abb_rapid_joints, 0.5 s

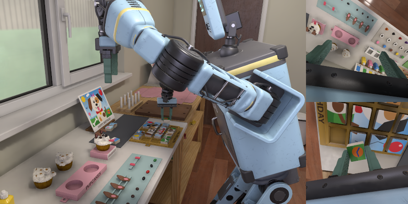R joints 72 96 -76 129 80 -67 119, 294 -436 53, -1 5 -100, 100 8 0, 36. L joints 137 32 -82 78 109 -115 52, 504 203 436, 0 0 -100, 0 100 0, 110. Torso joints 454. Base. Camera 365 1017 605, 1 -95 -30, -100 -1 2
T_ROB_R: MoveAbsJ [72.4,96.4,-75.8,128.7,80.5,-67.5,119.3], vmax, fine, tool0;
T_ROB_R: g_MoveTo 36.2;
T_ROB_L: MoveAbsJ [137.3,31.5,-81.9,77.6,109.1,-115.4,52.1], vmax, fine, tool0;
T_ROB_L: g_MoveTo 110.0;
Set_torso [453.9];
Set_base [0.0,0.0,0.0];

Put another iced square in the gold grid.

T_ROB_R: MoveAbsJ [71.6,100.8,-80.9,139.7,72.7,-63.0,149.8], vmax, fine, tool0;
T_ROB_R: g_MoveTo 34.6;
T_ROB_L: MoveAbsJ [137.4,31.5,-81.9,77.6,109.1,-115.4,52.1], vmax, fine, tool0;
